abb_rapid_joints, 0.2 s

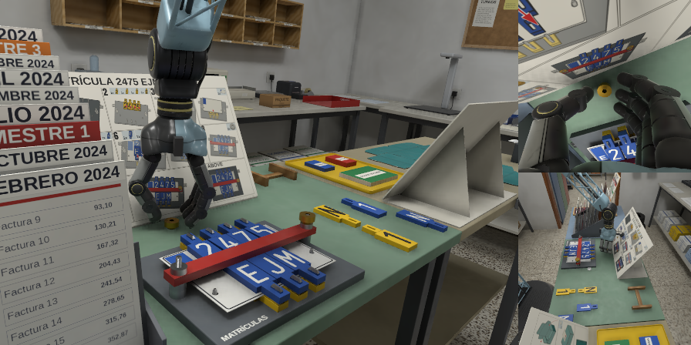R joints -41 62 -31 83 39 46 97, 778 281 36, 0 0 -100, -20 -98 0, 37, tips 0 -31 176, 30 29 178, 0 29 178, -30 29 178. Torso joints 625. Base. Camera 97 511 335, 82 -49 -29, -49 -87 9
MoveAbsJ [-40.7,61.8,-31.0,83.1,39.1,46.3,97.0], vmax, fine, tool0;
g_MoveTo 36.6;
Set_thumb [0.0,-30.9,175.7];
Set_index [30.3,28.8,178.0];
Set_middle [0.0,29.0,177.9];
Set_ring [-30.3,29.0,178.2];
Set_torso [625.0];
Set_base [0.0,0.0,0.0];

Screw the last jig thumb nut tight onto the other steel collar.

MoveAbsJ [-40.5,62.3,-30.7,83.0,39.4,45.7,96.8], vmax, fine, tool0;
g_MoveTo 36.7;
Set_thumb [0.0,-31.0,175.7];
Set_index [30.3,28.9,178.0];
Set_middle [0.0,29.1,177.8];
Set_ring [-30.3,29.5,178.1];
